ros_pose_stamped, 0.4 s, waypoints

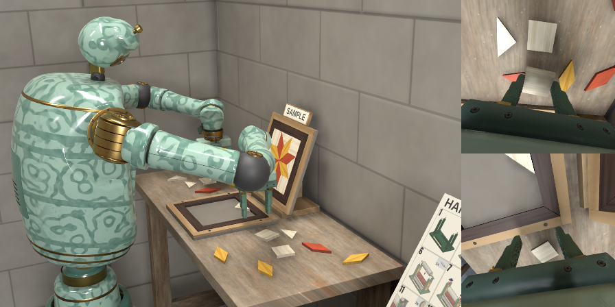R 482 -130 851, 0 0 -100, 100 -5 0, 62. L 494 227 858, 1 1 -100, 99 -12 0, 48. Base. Camera -174 -1552 1512, 36 88 -30, 92 -39 -3
right_pose: {position: {x: 0.4817, y: -0.1300, z: 0.8511}, orientation: {x: 0.723, y: 0.691, z: 0.002, w: 0.001}}
right_gripper: {position: 0.0625}
left_pose: {position: {x: 0.4943, y: 0.2275, z: 0.8584}, orientation: {x: -0.748, y: -0.663, z: -0.004, w: 0.000}}
left_gripper: {position: 0.0484}
base: {forward: 0.0000, left: 0.0000, turn_left: 0.000}

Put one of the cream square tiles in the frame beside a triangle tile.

right_pose: {position: {x: 0.4745, y: -0.2246, z: 0.8511}, orientation: {x: 0.735, y: 0.679, z: 0.001, w: 0.000}}
left_pose: {position: {x: 0.4831, y: 0.1237, z: 0.8584}, orientation: {x: -0.747, y: -0.665, z: -0.002, w: -0.001}}
left_gripper: {position: 0.0385}
base: {forward: 0.0000, left: -0.0001, turn_left: -0.001}
